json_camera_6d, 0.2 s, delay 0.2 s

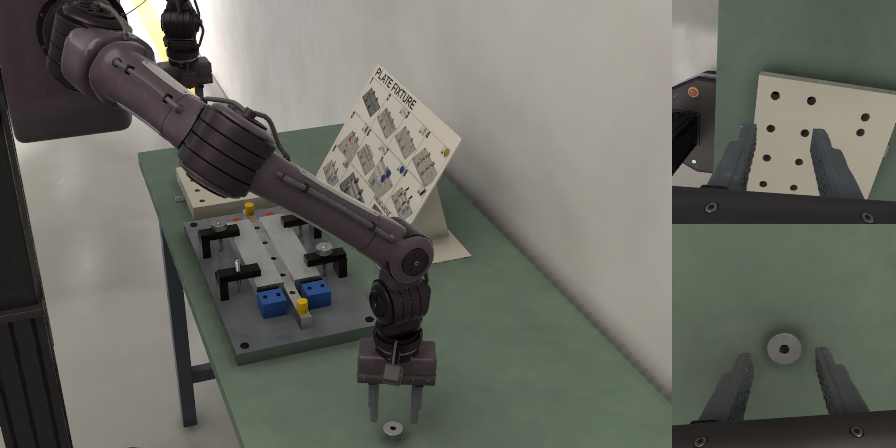R 86 280 1338, 0 86 51, -100 -3 4, 48. L -327 -243 1993, 0 86 51, 92 -19 33, 42. Base. Camera 963, 0 -86 -50
{"right": {"position": [0.086, 0.280, 1.338], "rotation": [-0.052, 0.507, -0.860, -0.999, -0.029, 0.043], "gripper": 0.048}, "left": {"position": [-0.327, -0.243, 1.993], "rotation": [-0.384, -0.471, 0.794, 0.923, -0.192, 0.333], "gripper": 0.042}, "base": [0.000, 0.000, 0.000]}

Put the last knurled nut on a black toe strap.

{"right": {"position": [0.086, 0.306, 1.353], "rotation": [-0.051, 0.507, -0.861, -0.999, -0.029, 0.042], "gripper": 0.048}, "left": {"position": [-0.327, -0.243, 1.993], "rotation": [-0.386, -0.470, 0.794, 0.922, -0.193, 0.335], "gripper": 0.042}, "base": [0.000, 0.000, 0.000]}
